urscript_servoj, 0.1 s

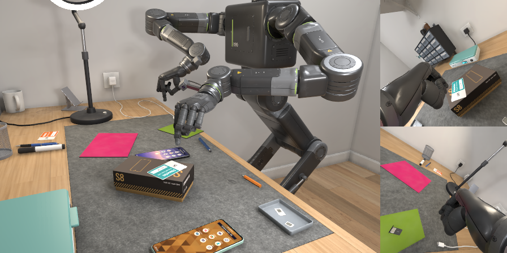R joints 95 16 -117 127 -142 99 -43, 395 -46 112, 20 1 -98, 93 -30 19, 0, tips 21 44 80, 18 48 125, 6 44 74, -10 40 66, -22 39 60. L joints 35 62 -49 113 -4 -76 88, 523 416 119, 41 29 -87, -71 -50 -50, 0, tips 21 -44 81, 18 -47 124, 6 -43 75, -10 -40 67, -22 -39 60. Torso joints 279. Camera 765 1015 377, -39 -86 -32, -91 41 1
servoj([1.6663, 0.2727, -2.0450, 2.2114, -2.4716, 1.7303, -0.7535]) # right
rq_move(255) # right
set_thumb([0.021, 0.044, 0.080]) # right
set_index([0.018, 0.048, 0.125]) # right
set_middle([0.006, 0.044, 0.074]) # right
set_ring([-0.010, 0.040, 0.066]) # right
set_little([-0.022, 0.039, 0.060]) # right
servoj([0.6030, 1.0884, -0.8555, 1.9645, -0.0682, -1.3339, 1.5277]) # left
rq_move(255) # left
set_thumb([0.021, -0.044, 0.081]) # left
set_index([0.018, -0.047, 0.124]) # left
set_middle([0.006, -0.043, 0.075]) # left
set_ring([-0.010, -0.040, 0.067]) # left
set_little([-0.022, -0.039, 0.060]) # left
set_torso([0.279])

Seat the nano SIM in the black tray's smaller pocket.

servoj([1.6661, 0.2731, -2.0451, 2.2097, -2.4715, 1.7289, -0.7545]) # right
set_index([0.017, 0.048, 0.124]) # right
set_middle([0.006, 0.044, 0.075]) # right
set_ring([-0.010, 0.040, 0.067]) # right
set_little([-0.022, 0.038, 0.061]) # right
servoj([0.5947, 1.1537, -0.8217, 2.0816, -0.0142, -1.4012, 1.5163]) # left
set_thumb([0.022, -0.044, 0.080]) # left
set_index([0.017, -0.048, 0.124]) # left
set_middle([0.006, -0.043, 0.074]) # left
